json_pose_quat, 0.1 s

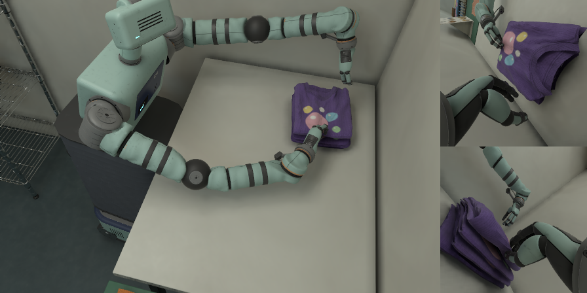R 712 96 65, 34 72 -60, 9 61 79, 4, tips 13 33 103, 18 48 104, 3 50 104. L 744 330 141, 33 37 -87, -20 93 32, 34, tips 12 -16 105, 18 -62 106, 3 -62 105. Base. Camera 676 -770 1018, -22 58 -79, 94 35 0
{"right": {"position": [0.712, 0.096, 0.065], "rotation": [0.136, 0.119, 0.886, 0.427], "gripper": 0.004, "thumb": [0.013, 0.033, 0.103], "index": [0.018, 0.048, 0.104], "middle": [0.003, 0.050, 0.104]}, "left": {"position": [0.744, 0.330, 0.141], "rotation": [0.186, -0.069, 0.964, 0.177], "gripper": 0.034, "thumb": [0.012, -0.016, 0.105], "index": [0.018, -0.062, 0.106], "middle": [0.003, -0.062, 0.105]}, "base": [0.000, 0.000, 0.000]}

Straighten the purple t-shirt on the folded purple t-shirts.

{"right": {"position": [0.713, 0.093, 0.066], "gripper": 0.002, "thumb": [0.013, 0.034, 0.103], "index": [0.018, 0.047, 0.104]}, "left": {"gripper": 0.033, "thumb": [0.013, -0.017, 0.105]}}
